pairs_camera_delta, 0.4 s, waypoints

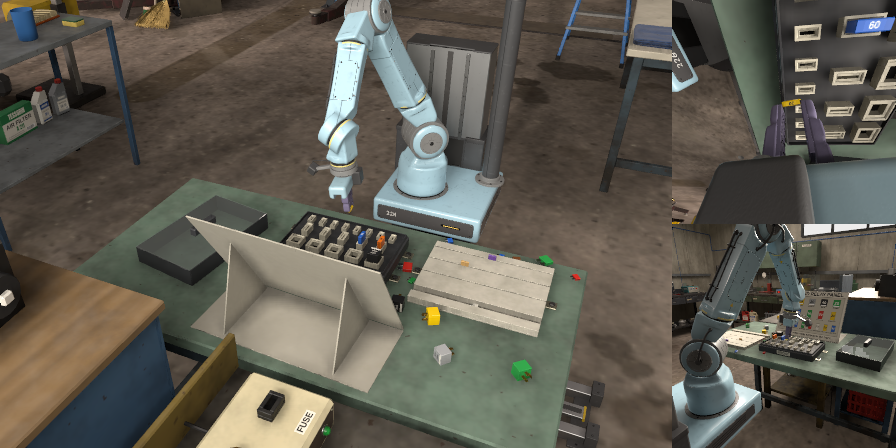R 34 -57 1605, 14 83 53, -27 55 -79, 18. Base. Camera 941, -1 -83 -56

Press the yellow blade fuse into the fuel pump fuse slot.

position x=-54 y=+5 z=+16 rotation rx=-4.7 ry=+13.6 rz=-10.2 grip=-18 | base forward=+0 left=+0 turn_left=+0.0
